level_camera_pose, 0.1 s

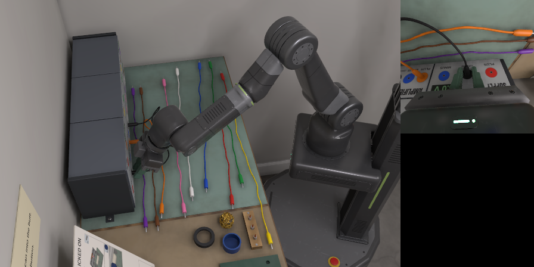R -195 1077 764, -49 87 -8, 16 0 -99, 21. Base. Camera 1130, -1 77 64, 100 1 0
R451769441451587492516500401021 B500500500

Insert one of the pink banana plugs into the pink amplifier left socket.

R451769441451587492516500401026
